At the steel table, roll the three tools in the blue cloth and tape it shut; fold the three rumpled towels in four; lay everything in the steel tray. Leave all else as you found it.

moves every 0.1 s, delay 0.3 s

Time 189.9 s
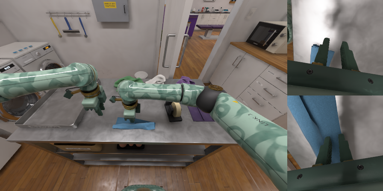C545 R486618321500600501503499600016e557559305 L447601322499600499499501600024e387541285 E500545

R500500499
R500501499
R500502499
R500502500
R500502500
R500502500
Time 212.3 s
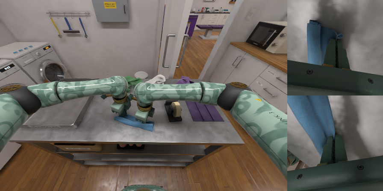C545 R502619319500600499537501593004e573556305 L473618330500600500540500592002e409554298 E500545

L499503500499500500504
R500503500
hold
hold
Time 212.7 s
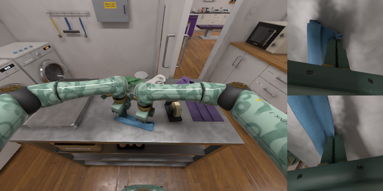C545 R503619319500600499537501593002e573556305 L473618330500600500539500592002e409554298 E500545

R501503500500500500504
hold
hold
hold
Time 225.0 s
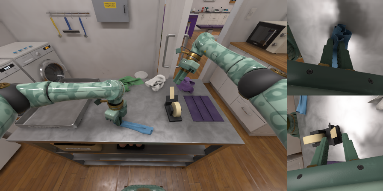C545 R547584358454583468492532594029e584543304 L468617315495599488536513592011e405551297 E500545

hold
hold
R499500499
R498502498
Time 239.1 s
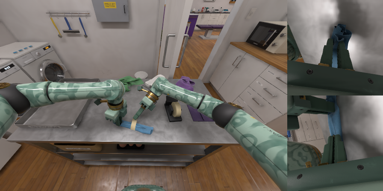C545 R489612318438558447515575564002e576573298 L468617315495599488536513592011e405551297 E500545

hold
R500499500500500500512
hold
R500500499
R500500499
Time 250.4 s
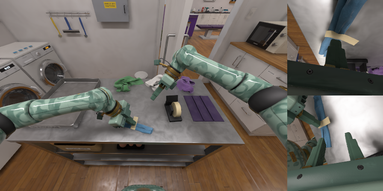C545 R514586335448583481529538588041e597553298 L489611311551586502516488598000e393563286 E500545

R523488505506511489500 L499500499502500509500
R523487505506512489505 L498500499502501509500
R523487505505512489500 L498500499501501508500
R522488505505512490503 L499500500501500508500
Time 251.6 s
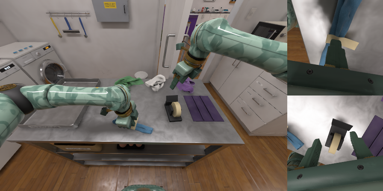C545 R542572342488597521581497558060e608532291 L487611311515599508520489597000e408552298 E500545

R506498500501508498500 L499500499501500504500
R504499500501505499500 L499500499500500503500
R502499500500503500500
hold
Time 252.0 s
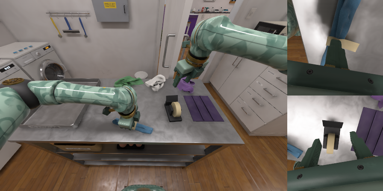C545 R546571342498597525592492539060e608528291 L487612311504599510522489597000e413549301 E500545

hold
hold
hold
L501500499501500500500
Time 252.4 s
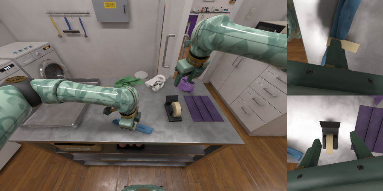C545 R547570343500597526594491534060e609527290 L487612311502599510523490597000e415549301 E500545

L501501499502500499500
L501501499502500499500
L502501498503499499500
L502502498503499499500
L502502498503500499500
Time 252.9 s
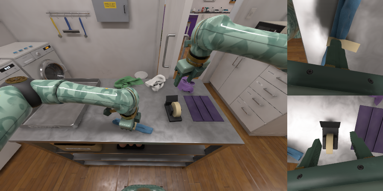C545 R547570343500597526594491534060e609527290 L487613310503599512523488597000e415549301 E500545

L501501498503500499500
L501501499
L501502499501500500500
L501502499501500500500
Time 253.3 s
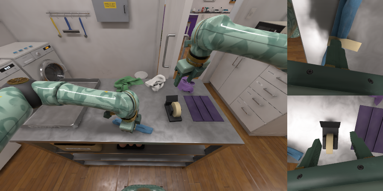C545 R547570343500597526594491534060e609527290 L488613310504599516522483596000e415550301 E500545

L500502499
L499503499
L499503500
L500502500
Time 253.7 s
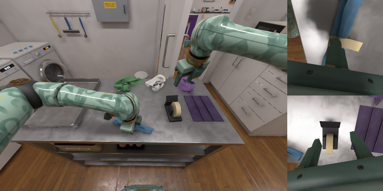C545 R547570343500597526594491534060e609527290 L488614310504598518522481596000e415551301 E500545

L500502499
L500503499
hold
L500500500
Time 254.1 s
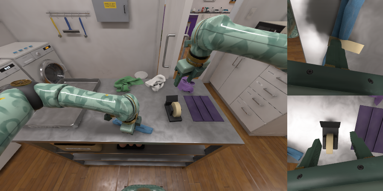C545 R547570343500597526594491534060e609527291 L488616310504598518521481596000e415551301 E500545

hold
L500500500
hold
hold
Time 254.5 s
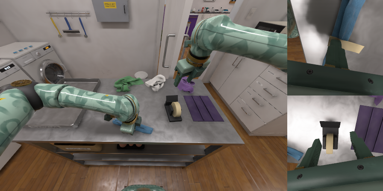C545 R547570343500597526594491534060e609527291 L488616310504598518522481596000e415552301 E500545

hold
hold
L500502500
L500503500
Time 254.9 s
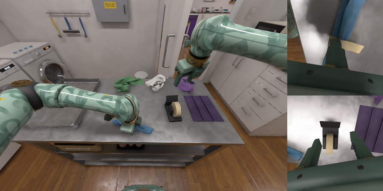C545 R547570343500597526594491534060e609527291 L488616310504598518522481596000e415552301 E500545

hold
L500504500
hold
hold
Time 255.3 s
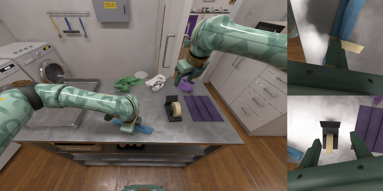C545 R547570343500597526594491534060e609527291 L488616310504598518522481596000e415552301 E500545

hold
hold
hold
hold
hold
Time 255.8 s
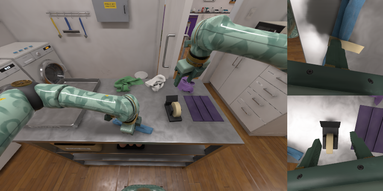C545 R547570343500597526594491534060e609527291 L488616310504598518522481596000e415552301 E500545

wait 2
L500502500
L500500500499500500500
L500496500498500500500
L500492500497500501510
L500491500497500501506
L500491501496500501518
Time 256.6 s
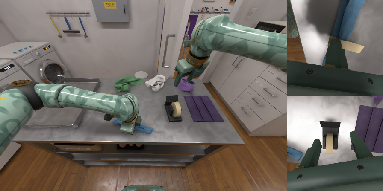C545 R547570343500597526594491534060e609527291 L488616310504598517522482596000e415552301 E500545

L500493502493500501500
L501495503491500502529
L501497503492500502500
L501498502494500501500
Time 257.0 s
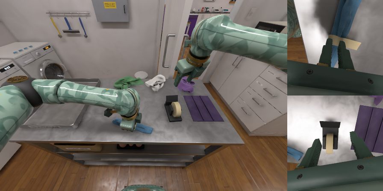C545 R547570343500597526594491534060e609527291 L488612310503599511522488597027e415549302 E500545

L500499501497500501500
hold
hold
hold
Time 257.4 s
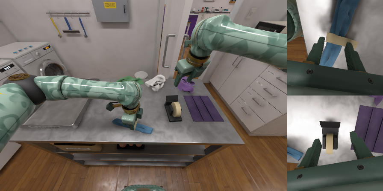C545 R547570343500597526594491534060e609527290 L488611311501600500522499598043e417547302 E500545

hold
hold
L499500500
hold
hold
L500500499
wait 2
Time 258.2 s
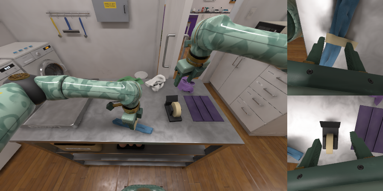C545 R547570343500597526594491534060e609527290 L488611312500600500522500598043e417547303 E500545

L501501500
L501503500500500500497
L501504500
L501504500
L501503501500501500500
L501503500
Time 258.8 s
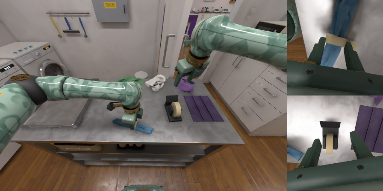C545 R547570343500597526594491534060e609527290 L488612312500600500522500598040e418548303 E500545

L500504500
L500505499
L500504499
L500504499500500500497
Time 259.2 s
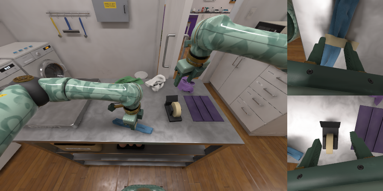C545 R547570343500597526594491534060e609527290 L489614312500600500523500597040e418549303 E500545

L500504500500500500496
L500504500
L500504500
L500504499
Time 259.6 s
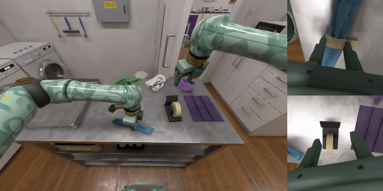C545 R547570343500597526594491534060e609527291 L489616312500600500523500597036e418550302 E500545

L500503499
L500503499
L500501499500500500503
hold
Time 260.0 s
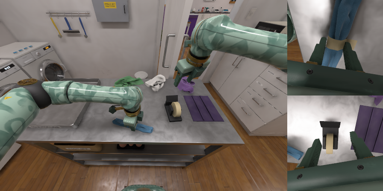C545 R547570343500597526594491534060e609527291 L489618312500600500523500597036e419552302 E500545

L500500500
hold
hold
hold
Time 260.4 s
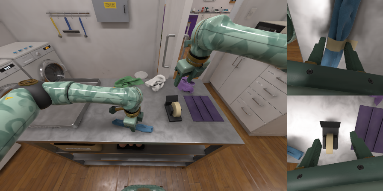C545 R547570343500597526594491534060e609527291 L489618312500600500523500597039e419552302 E500545

L500500500500500500496
hold
L500500499500500500496
hold
L500500498500500500496
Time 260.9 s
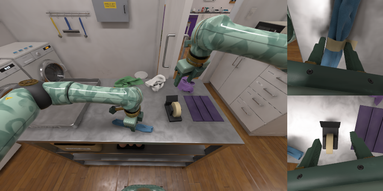C545 R547570343500597526594491534060e609527291 L489618312500600500523500597035e419552302 E500545

hold
L500500498499500500496
hold
L500500498500500500496
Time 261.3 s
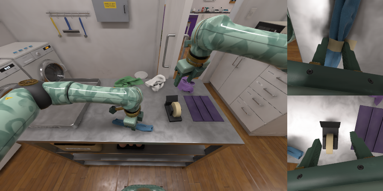C545 R547570343500597526594491534060e609527290 L489618312500600501523500597029e419552302 E500545

hold
hold
hold
hold
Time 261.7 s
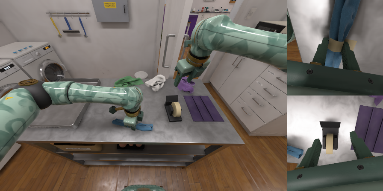C545 R547570343500597526594491534060e609527290 L489618312500600501522499597028e419552302 E500545

hold
L500500498499500500500
L500499499
L500498500
L500497501499500500500
L500496502
L500495503
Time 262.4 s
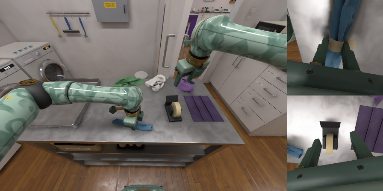C545 R547570343500597526594491534060e609527290 L489618312500600500522500597028e419552302 E500545

L501495503
L501495503
L501496503
L501496503
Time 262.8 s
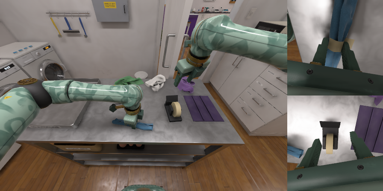C545 R547570343500597526594491534060e609527290 L489616314500600499522501597028e419551302 E500545

L500495503
L500495502
L501496502
L501496503
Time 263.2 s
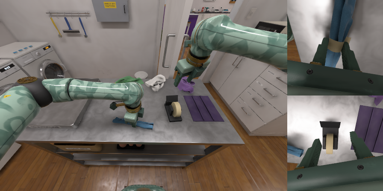C545 R547570343500597526594491534060e609527290 L490615315500600499522501597028e420550303 E500545

L500495503
L500495502
L501495502
L501495503
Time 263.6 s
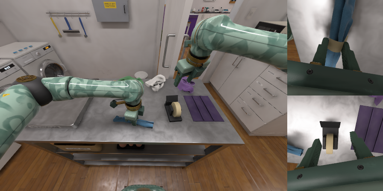C545 R547570343500597526594491534060e609527290 L490613316500600499522501597028e420549303 E500545

L500495503
L500495502
L500495501
L501495500
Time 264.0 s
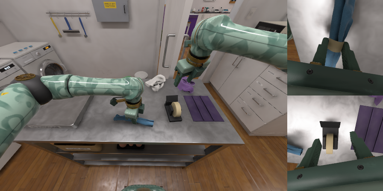C545 R547570343500597526594491534060e609527290 L490611318500600499522501597028e420548303 E500545

L501494500
L500494501
L500495501
L500495501
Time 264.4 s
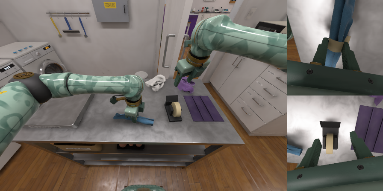C545 R547570343500597526594491534060e609527290 L490609318500600499522501597028e420547303 E500545

L500495500
L500496500
L500497500
hold
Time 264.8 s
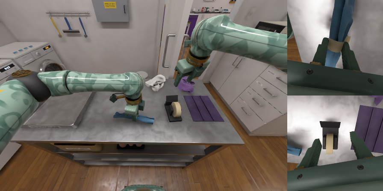C545 R547570343500597526594491534060e609527290 L490607319500600499522501597028e421545304 E500545

hold
hold
L497498499
L492496499500499500500
L486493500499498500500
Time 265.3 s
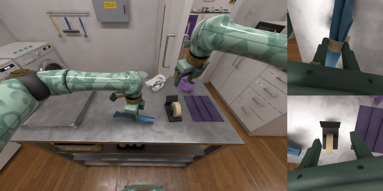C545 R547570343500597526594491534060e609527290 L490607319500600499522501597028e421544304 E500545

L480490501498498500500
L475488501498498500496
L478491501
L490496500499499501496
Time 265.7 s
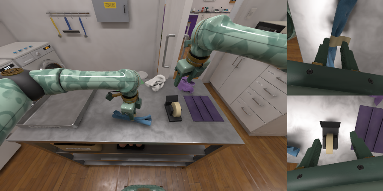C545 R547570343500597526594491534060e609527290 L486604319500600498521502598024e417543303 E500545

hold
L501499499500500500496
hold
L499500500500500500497
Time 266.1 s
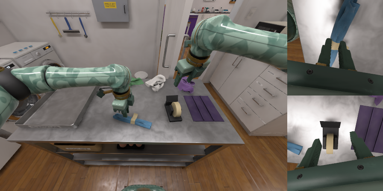C545 R547570343500597526594491534060e609527291 L479601320500600496519503598016e411541300 E500545

hold
L500500499500500500497
L500499499
hold
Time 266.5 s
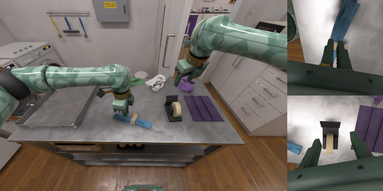C545 R547570343500597526594491534060e609527291 L479601320500600497519503598008e411541300 E500545

L502501501
L504503502500501500500
L507505505501502500500
L511507508502503500500
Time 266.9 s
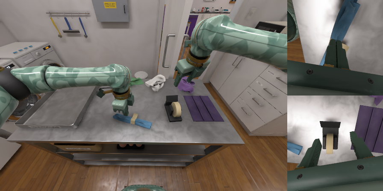C545 R547570343500597526594491534060e609527291 L479601320500600497519503598000e410541300 E500545

L514509510502504500500
L515511511502504500500
L514512510502503500500
L512512507501502500500
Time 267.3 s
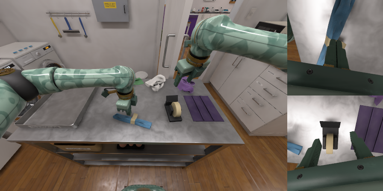C545 R547570343500597526594491534060e609527291 L483604323500600498522502598000e414543302 E500545

L509511506
L506511504501501499500
L504508502
L503504501
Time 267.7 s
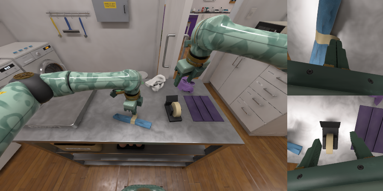C545 R547570343500597526594491534060e609527290 L488610327499600499526501597000e421547304 E500545

L502502500500500500500
hold
hold
hold
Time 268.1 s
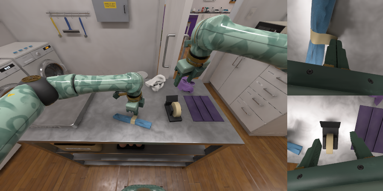C545 R547570343500597526594491534060e609527291 L490613328500600500527500596000e423550304 E500545

hold
hold
L500499500
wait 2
L500499499
L500500499
L500502499
L500504498
L500505498
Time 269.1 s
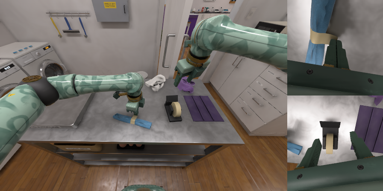C545 R547570343500597526594491534060e609527290 L490613328500600500527500596000e423550304 E500545

L500505498
L500505499
L500505499
L500504499
